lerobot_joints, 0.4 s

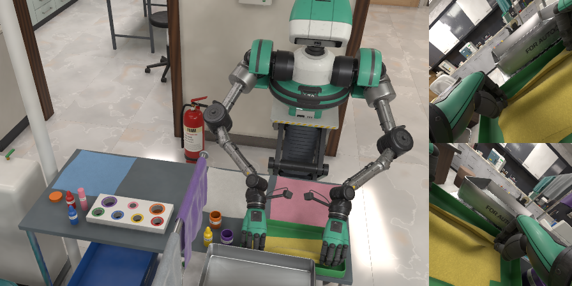R joints 66 27 -73 69 19 -40 59, 712 -112 28, 34 6 -94, 94 7 34, 0, tips 15 35 123, 21 45 124, 5 42 123, -13 47 122, -28 49 109. L joints 61 24 -65 70 15 -42 55, 706 91 27, 34 -6 -94, -93 9 -35, 0, tips 17 -34 123, 21 -47 124, 5 -43 123, -13 -47 122, -28 -49 109. Torso joints 259. Base. Camera 1622 -86 1115, -79 -15 -59, -19 98 1
{"right_j1.pos": 66.1, "right_j2.pos": 27.3, "right_j3.pos": -72.6, "right_j4.pos": 68.8, "right_j5.pos": 19.2, "right_j6.pos": -39.6, "right_j7.pos": 59.1, "right_grip.pos": 0, "right_thumb_x.pos": 15.1, "right_thumb_y.pos": 34.9, "right_thumb_z.pos": 122.9, "right_index_x.pos": 20.9, "right_index_y.pos": 44.7, "right_index_z.pos": 123.7, "right_middle_x.pos": 4.9, "right_middle_y.pos": 42.4, "right_middle_z.pos": 122.9, "right_ring_x.pos": -12.8, "right_ring_y.pos": 46.8, "right_ring_z.pos": 121.6, "right_little_x.pos": -27.7, "right_little_y.pos": 49.0, "right_little_z.pos": 109.0, "left_j1.pos": 61.4, "left_j2.pos": 24.0, "left_j3.pos": -65.4, "left_j4.pos": 69.6, "left_j5.pos": 15.1, "left_j6.pos": -42.3, "left_j7.pos": 54.8, "left_grip.pos": 0, "left_thumb_x.pos": 16.6, "left_thumb_y.pos": -34.0, "left_thumb_z.pos": 123.0, "left_index_x.pos": 21.4, "left_index_y.pos": -46.7, "left_index_z.pos": 124.5, "left_middle_x.pos": 4.6, "left_middle_y.pos": -43.1, "left_middle_z.pos": 123.4, "left_ring_x.pos": -12.8, "left_ring_y.pos": -47.3, "left_ring_z.pos": 122.0, "left_little_x.pos": -27.6, "left_little_y.pos": -49.0, "left_little_z.pos": 109.1, "t1.pos": 259.0, "forward.pos": 0.0, "left.pos": 0.0, "turn_left.pos": 0.0}

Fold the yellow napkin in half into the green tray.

{"right_j1.pos": 65.9, "right_j2.pos": 28.3, "right_j3.pos": -72.4, "right_j4.pos": 70.8, "right_j5.pos": 19.0, "right_j6.pos": -40.6, "right_j7.pos": 59.4, "right_grip.pos": 0, "right_thumb_x.pos": 15.1, "right_thumb_y.pos": 40.3, "right_thumb_z.pos": 124.0, "right_index_x.pos": 21.0, "right_index_y.pos": 53.6, "right_index_z.pos": 125.0, "right_middle_x.pos": 3.8, "right_middle_y.pos": 54.0, "right_middle_z.pos": 125.0, "right_ring_x.pos": -12.8, "right_ring_y.pos": 54.8, "right_ring_z.pos": 121.6, "right_little_x.pos": -27.6, "right_little_y.pos": 55.4, "right_little_z.pos": 108.9, "left_j1.pos": 61.6, "left_j2.pos": 24.1, "left_j3.pos": -65.3, "left_j4.pos": 69.6, "left_j5.pos": 15.6, "left_j6.pos": -42.5, "left_j7.pos": 54.3, "left_grip.pos": 0, "left_thumb_x.pos": 14.7, "left_thumb_y.pos": -40.6, "left_thumb_z.pos": 124.4, "left_index_x.pos": 20.6, "left_index_y.pos": -53.4, "left_index_z.pos": 125.7, "left_middle_x.pos": 4.0, "left_middle_y.pos": -53.2, "left_middle_z.pos": 125.4, "left_ring_x.pos": -12.8, "left_ring_y.pos": -55.3, "left_ring_z.pos": 122.0, "left_little_x.pos": -27.6, "left_little_y.pos": -55.4, "left_little_z.pos": 109.1, "t1.pos": 259.0, "forward.pos": 0.0, "left.pos": 0.1, "turn_left.pos": 0.0}
